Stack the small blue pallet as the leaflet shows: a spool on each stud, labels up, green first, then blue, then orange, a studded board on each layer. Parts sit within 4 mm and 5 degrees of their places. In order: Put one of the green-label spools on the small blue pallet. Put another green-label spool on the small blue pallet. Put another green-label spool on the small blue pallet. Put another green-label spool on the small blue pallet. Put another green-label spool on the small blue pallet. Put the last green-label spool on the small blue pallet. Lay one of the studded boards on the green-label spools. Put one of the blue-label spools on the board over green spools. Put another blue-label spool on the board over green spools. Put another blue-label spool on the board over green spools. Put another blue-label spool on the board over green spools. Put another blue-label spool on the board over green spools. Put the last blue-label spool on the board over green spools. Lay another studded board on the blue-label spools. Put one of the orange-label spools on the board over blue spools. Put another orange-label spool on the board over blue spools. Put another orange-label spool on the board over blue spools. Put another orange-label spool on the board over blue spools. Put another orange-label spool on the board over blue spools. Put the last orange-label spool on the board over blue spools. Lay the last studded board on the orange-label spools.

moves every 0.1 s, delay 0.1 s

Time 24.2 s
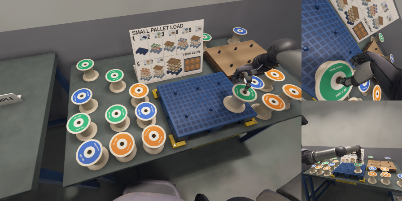C555 R599614351516595472474532591053t512505604i517571605m504571605r490572603e601558269

R499489499
R497479499
R491469498501498500500
R480463497501496500500e499490496
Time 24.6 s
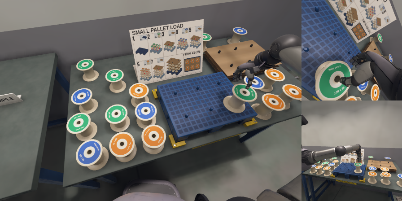C555 R599609351516595472474532591051t512507604i517571605m504571605r490572603e601557269

R464464494502494501500e500490495
R449471492502492501500e499490497
R438480491502491501500e498491499
R433489490502491502500e497493502
